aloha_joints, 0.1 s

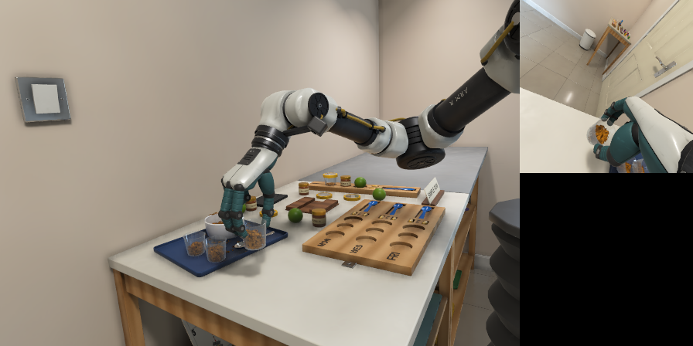R joints 6 57 124 67 -74 -7, 434 -322 118, 1 -1 -100, 80 60 0, 41, tips 15 18 124, 24 74 125, 6 74 125, -10 42 56, -22 42 51. Torso joints 334. Base. Camera 431 232 316, -3 -98 -18, -100 4 -7
[0.101, 0.992, 2.162, 1.163, -1.288, -0.122, 0.43, 0.015, 0.018, 0.124, 0.024, 0.074, 0.125, 0.006, 0.074, 0.125, -0.010, 0.042, 0.056, -0.022, 0.042, 0.051, 0.334, 0.000, 0.000, 0.000]

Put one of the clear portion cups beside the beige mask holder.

[0.070, 1.017, 2.207, 1.203, -1.271, -0.136, 0.28, 0.016, 0.030, 0.122, 0.023, 0.069, 0.125, 0.006, 0.068, 0.124, -0.010, 0.042, 0.056, -0.021, 0.042, 0.051, 0.334, 0.000, 0.000, 0.000]
